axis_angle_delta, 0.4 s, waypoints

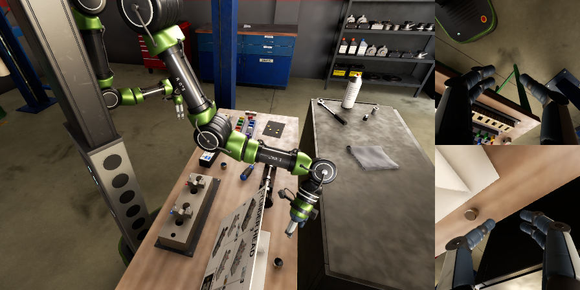R 225 -659 900, 0 1 -100, 100 5 0, 42, tips 0 -30 146, 12 29 147, -12 29 147. L 407 237 903, 0 0 -100, 50 87 0, 41, tips 0 30 146, 12 -29 147, -12 -29 147. Base. Camera -245 -792 1599, 54 57 -62, 72 -70 -2

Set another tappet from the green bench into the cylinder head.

right position: -9.3 -1.8 -1.8; rotation: -0.01 0.00 -1.00 33.5; gripper: 4.1; thumb: 0.0 0.0 0.0; index: 0.0 -0.1 0.0; middle: 0.0 0.0 0.0
left rotation: -0.91 -0.34 0.23 0.3; gripper: 4.2; thumb: 0.0 0.0 0.0; index: 0.0 0.0 0.0; middle: 0.0 0.0 0.0
base: 0.0 0.0 0.0
